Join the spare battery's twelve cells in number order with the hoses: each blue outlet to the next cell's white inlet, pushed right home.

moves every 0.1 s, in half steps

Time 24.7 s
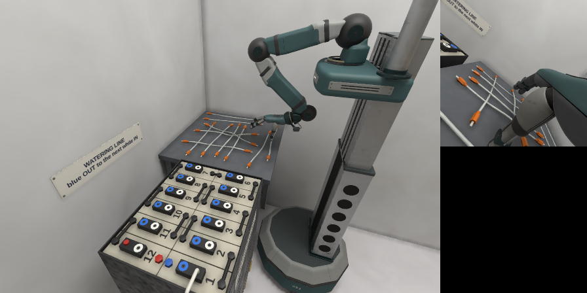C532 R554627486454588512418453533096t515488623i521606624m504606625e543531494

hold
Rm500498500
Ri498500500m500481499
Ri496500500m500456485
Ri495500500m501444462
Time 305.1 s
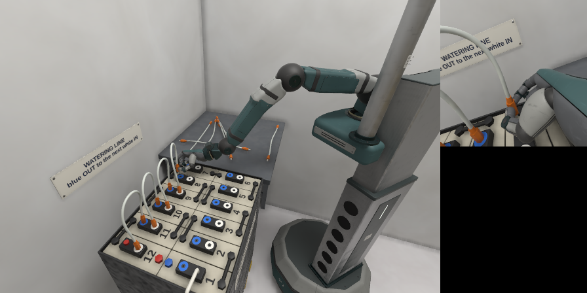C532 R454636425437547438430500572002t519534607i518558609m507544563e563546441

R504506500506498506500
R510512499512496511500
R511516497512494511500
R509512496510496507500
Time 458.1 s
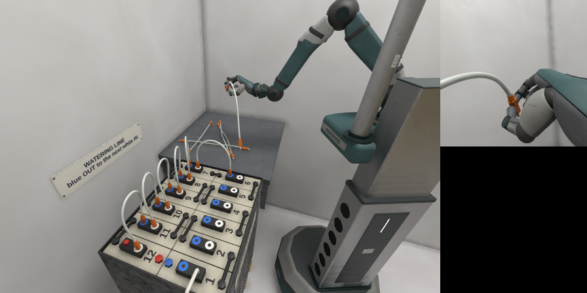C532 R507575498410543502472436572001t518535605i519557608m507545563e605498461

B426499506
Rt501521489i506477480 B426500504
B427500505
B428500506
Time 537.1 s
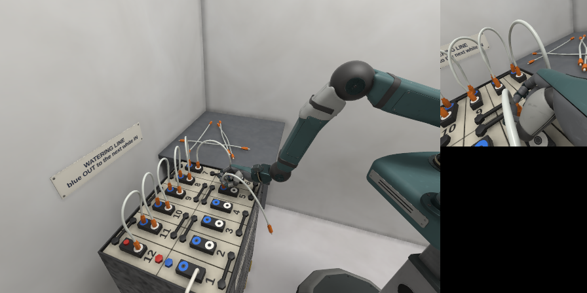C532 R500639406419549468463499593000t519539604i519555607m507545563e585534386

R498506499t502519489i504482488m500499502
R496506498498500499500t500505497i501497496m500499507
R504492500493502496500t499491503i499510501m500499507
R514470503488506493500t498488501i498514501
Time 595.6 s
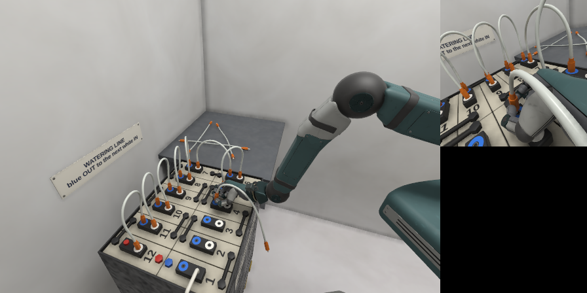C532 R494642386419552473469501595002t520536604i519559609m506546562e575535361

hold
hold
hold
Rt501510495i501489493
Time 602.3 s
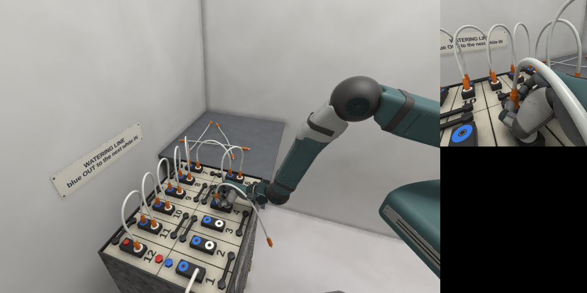C532 R494645387424562479459480589000t526540603i518559608m507545563e575538362

R501510498i506477484
R502512496
R502514496
R503514495
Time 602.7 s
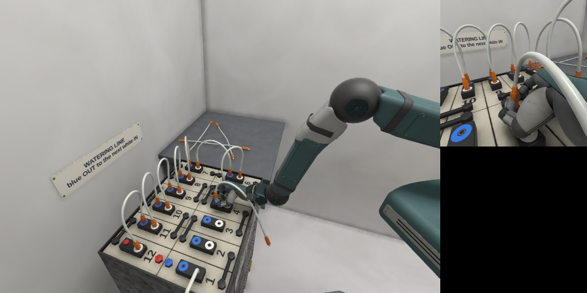C532 R494645387424561479460480589000t528541601i518560609m507545563e575539362

R503514495t498517489
R503514495
hold
Rt497515491i506475483
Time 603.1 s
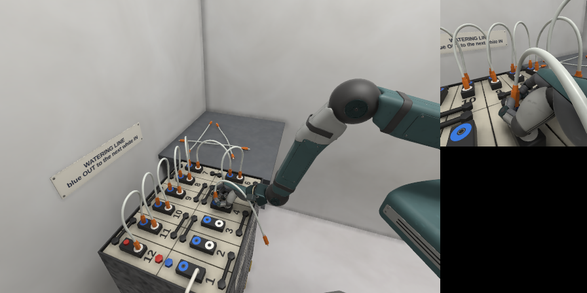C532 R494646387424561479459480589000t529543601i518560609m507545563e575539362

hold
R505510496501500498500
R505506496509496496500
R506500494519492494500
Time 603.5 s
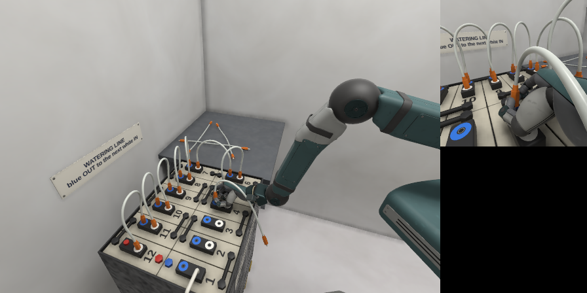C532 R494646387424562480458478588000t529543601i518560609m507545563e575539362

R504500493525490495500
R503500495524490497500
R505502496515494497500t497515490i507475481
hold
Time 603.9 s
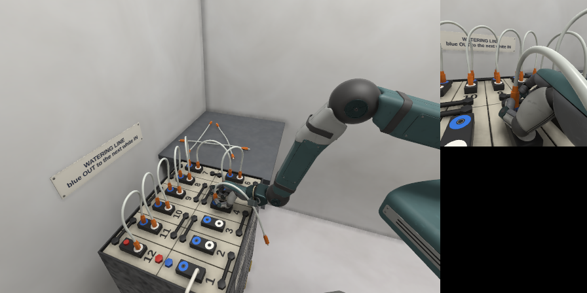C532 R494645387427567485453466581000t528543601i518560609m507545563e575539362

hold
R506502494
R509502491
R509504491
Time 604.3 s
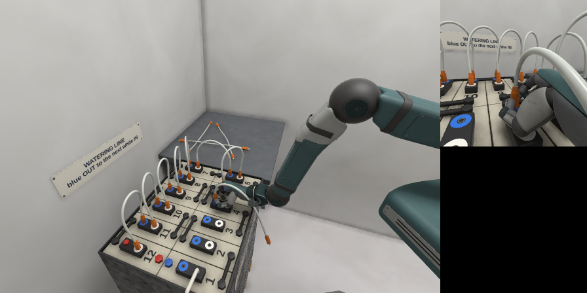C532 R494645387427567485452466581000t527543602i518561609m507545563e575538362

R508508493
R507510495
R507512495
R507514495
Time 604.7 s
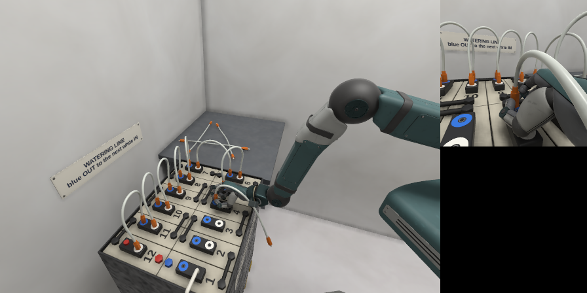C532 R494645387427567485453466581000t527543602i518561609m507545563e574539362

R507514495
hold
Rt495515490i507473479
hold
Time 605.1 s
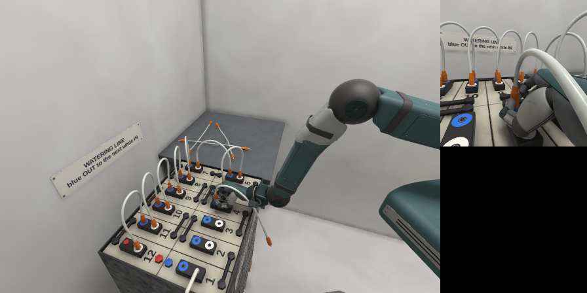C532 R494645387427567485452466581000t527543602i518561609m507545563e574539362

hold
R507514499
R505512503
R504510505
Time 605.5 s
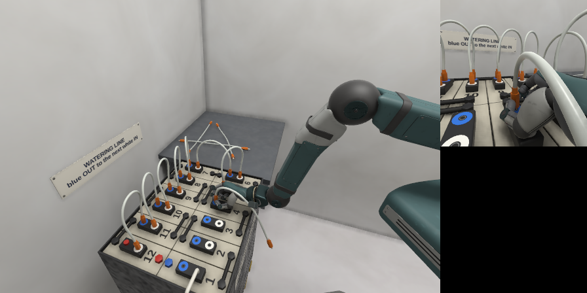C532 R494646386427567485452466581000t525542602i518561609m507545563e574539362

R504508505
R503508506
hold
hold
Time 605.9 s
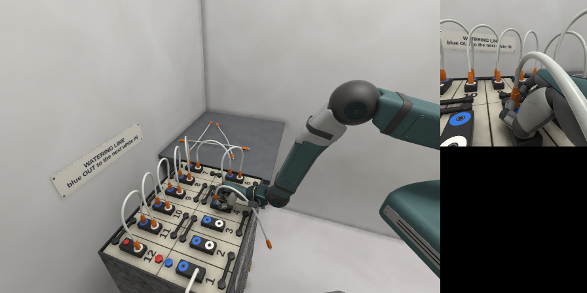C532 R494646387427567486453466581000t526541602i518560609m507545563e574540362

hold
R500504500
R501500498i506475480
R501498498
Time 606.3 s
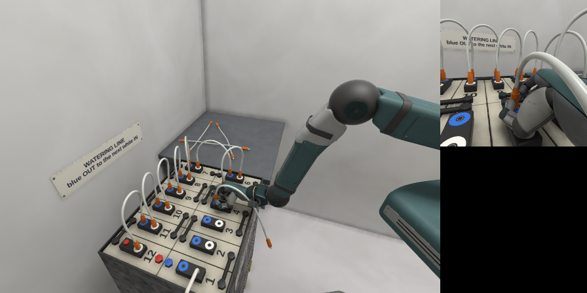C532 R494646387427567486452466581000t527541602i518560609m507545563e574539362

hold
hold
R500500500t497510495i503484491
Rt500501499i500498499
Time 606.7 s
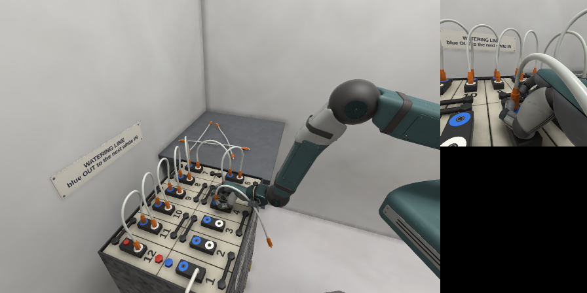C532 R494646387427567485453466581000t526541603i518560609m507545563e575539362

R502494501490504501500t500498500i499501500
R501488503479508505500t500496501i498503499
R498482504472512505500t499492501i499508498m500499502
R499478502468512505500t496488503i499509498m500499506
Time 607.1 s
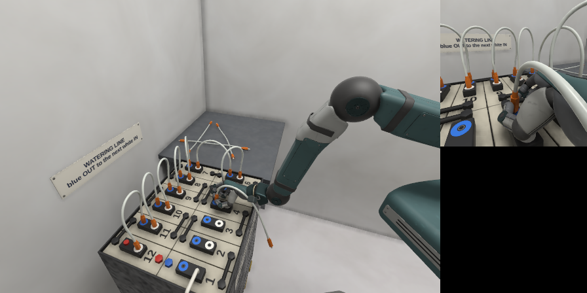C532 R494644387425563481457476587004t526535604i517564609m507544563e575537362

R501476503465514506500t493487503i500505499
R501480503468514505500t492492502m500500506
R501482503472512505500t494498501i500498500m500500506
R502486501478510504500m500500505
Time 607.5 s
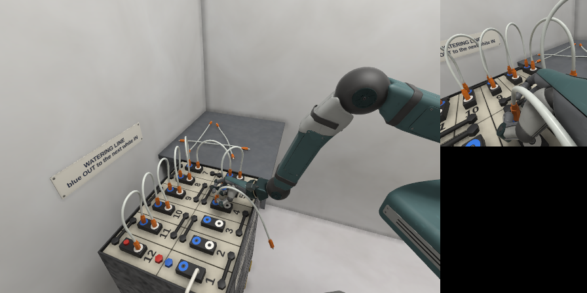C532 R494639387420555475467495594017t518524607i517569608m507544570e576532362

R502492501487506502500t499502500
Rm500500502
hold
hold
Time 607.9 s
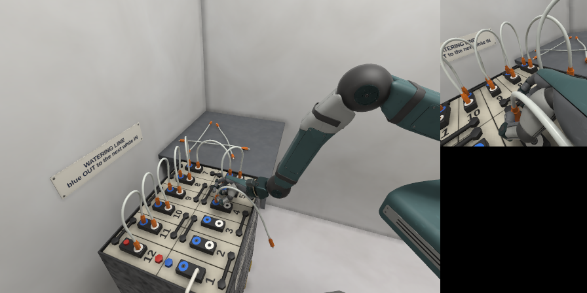C532 R494638387419553474469500595015t517526607i517568608m507543574e577531361

hold
hold
R503498499t501504500i501495500
R505498498
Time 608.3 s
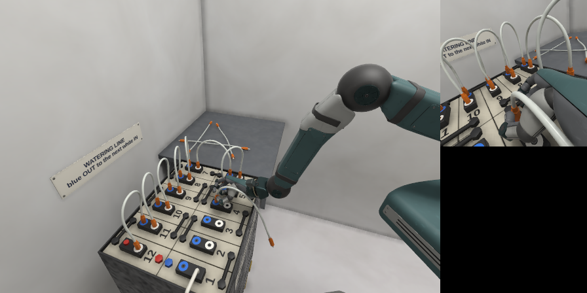C532 R494638387419553474469500595014t517527607i517567608m507543574e577531361

R505498498t500504500i500495500
Ri501495500
Rt500502500i501495500
Rt500502500i501495500
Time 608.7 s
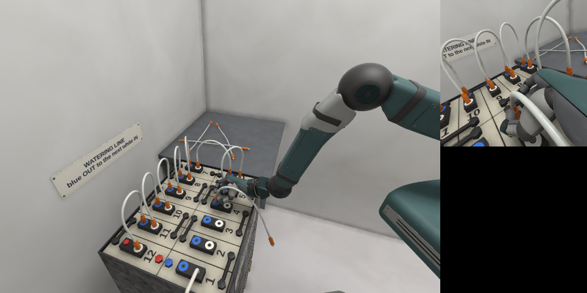C532 R495638387419553474469500595006t517531607i518560608m507543574e577531361

Rt500503500i500495500
Rt500503500i500495500
Rt500504500i500495500
Rt500499499i500499499
